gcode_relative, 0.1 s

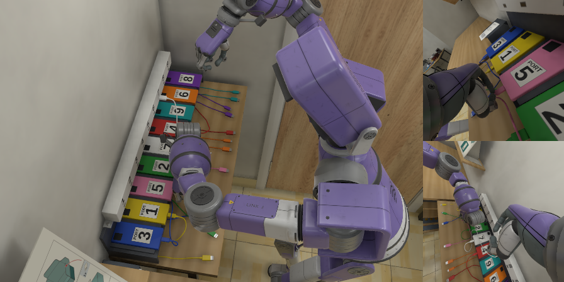R 396 -224 1264, 0 0 -100, 70 71 -1, 4, tips 18 33 107, 18 61 108, 6 44 74, -10 40 66. L 451 4 914, -5 -4 -100, 1 -100 4, 0, tips 15 -38 107, 19 -53 109, 6 -45 63, -10 -43 56. Base. Camera 257 595 2078, 10 -57 -82, -98 -17 0

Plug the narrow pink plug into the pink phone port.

T1 G91 G1 X0.0 Y0.0 Z0.0 A0.0 B0.0 C0.0 S4.2
T2 G91 G1 X1.6 Y0.1 Z-0.1
